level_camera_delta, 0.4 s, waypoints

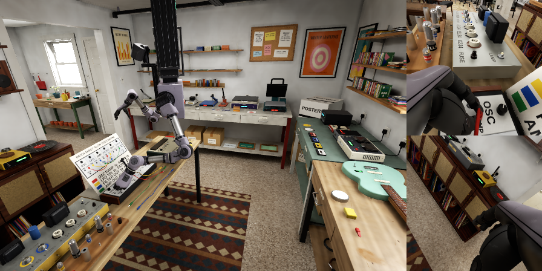R -727 507 1670, 0 100 0, -99 0 -11, 96, tips 15 -12 123, 26 105 124, 5 106 125, -16 106 122, -40 102 103. L -588 782 1048, -58 77 28, 18 -21 96, 0, tips 10 -38 124, 21 -52 125, 5 -45 63, -12 -43 56, -28 -40 51. Base. Camera 1678, -1 38 92, 100 3 0

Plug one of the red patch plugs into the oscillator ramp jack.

R500500500 L502512502500500499500t509477491i498521490m500500500r500500501l500500500 B500500500
